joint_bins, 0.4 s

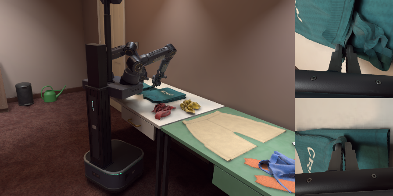R joints 20 66 19 95 27 5 -22, 545 -65 819, 32 56 -76, -26 -72 -64, 4. L joints -82 91 -38 100 6 42 34, 338 12 819, 22 60 -77, -26 -72 -64, 7. Torso joints 588. Base. Camera -1346 -1325 1491, 77 54 -33, 58 -81 2

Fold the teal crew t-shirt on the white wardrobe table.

128 128 128 128 128 128 128 6 128 129 128 127 128 128 128 12 128 128 128 128
